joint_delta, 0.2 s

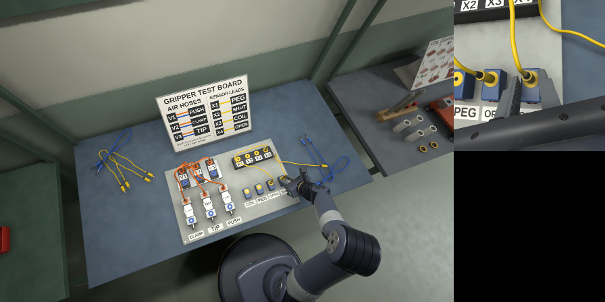R joints 40 30 109 65 35 -108, 467 -189 56, 61 17 -78, 26 -97 -1, 25. Torso joints 438. Base. Camera 298 201 1086, 35 -16 -92, -34 -94 3

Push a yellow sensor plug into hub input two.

R508485505484509513500
